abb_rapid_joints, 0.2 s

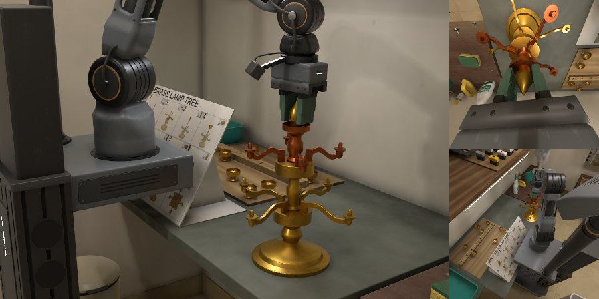R joints 60 13 108 0 58 -69, 264 -359 303, 0 0 -100, -14 99 0, 29. Torso joints 575. Base. Camera -419 -1150 533, 53 80 -28, 84 -55 1
MoveAbsJ [60.5,13.2,108.4,0.1,58.3,-68.8], vmax, fine, tool0;
g_MoveTo 29.2;
Set_torso [575.4];
Set_base [0.0,0.0,0.0];

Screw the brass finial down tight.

MoveAbsJ [60.6,13.2,108.4,0.1,58.3,-38.4], vmax, fine, tool0;
g_MoveTo 0.3;
Set_base [0.0,-0.1,0.0];
